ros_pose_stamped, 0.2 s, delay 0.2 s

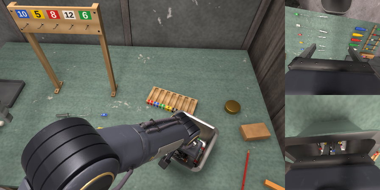R 456 -588 839, 21 -14 -97, 55 84 0, 13. L 445 -28 1046, 0 0 -100, 0 100 0, 110. Camera 162 -481 1507, 62 5 -79, 3 -100 -3
right_pose: {position: {x: 0.4560, y: -0.5883, z: 0.8394}, orientation: {x: 0.284, y: 0.950, z: -0.037, w: 0.124}}
right_gripper: {position: 0.0129}
left_pose: {position: {x: 0.4448, y: -0.0279, z: 1.0456}, orientation: {x: 0.000, y: -1.000, z: -0.001, w: 0.001}}
left_gripper: {position: 0.1100}

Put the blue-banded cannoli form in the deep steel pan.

right_pose: {position: {x: 0.4558, y: -0.5881, z: 0.8399}, orientation: {x: 0.284, y: 0.950, z: -0.038, w: 0.127}}
right_gripper: {position: 0.0279}
left_pose: {position: {x: 0.4448, y: -0.0280, z: 1.0455}, orientation: {x: 0.000, y: -1.000, z: 0.000, w: 0.000}}
